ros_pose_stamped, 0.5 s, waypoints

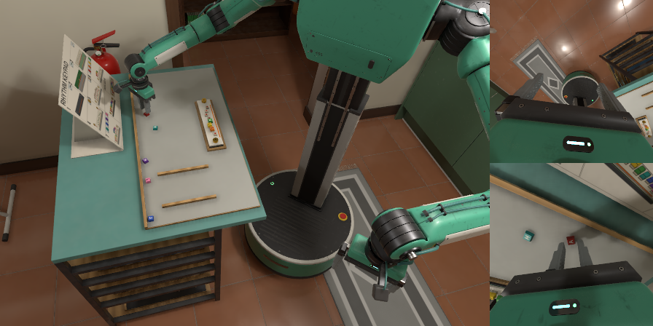R 254 -719 48, 0 0 -100, -21 -98 0, 25. L 629 246 303, 0 0 -100, 0 -100 0, 110. Base. Camera 1039 115 1063, -57 -26 -78, -48 87 6
right_pose: {position: {x: 0.2544, y: -0.7188, z: 0.0476}, orientation: {x: -0.994, y: 0.108, z: 0.001, w: 0.002}}
right_gripper: {position: 0.0253}
left_pose: {position: {x: 0.6294, y: 0.2459, z: 0.3032}, orientation: {x: -1.000, y: 0.001, z: 0.001, w: 0.002}}
left_gripper: {position: 0.1100}
base: {forward: 0.0000, left: 0.0000, turn_left: 0.000}

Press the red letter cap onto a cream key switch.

right_pose: {position: {x: 0.2549, y: -0.7184, z: 0.0312}, orientation: {x: -0.994, y: 0.108, z: 0.001, w: 0.001}}
left_pose: {position: {x: 0.6295, y: 0.2456, z: 0.3031}, orientation: {x: -1.000, y: 0.001, z: 0.001, w: 0.002}}
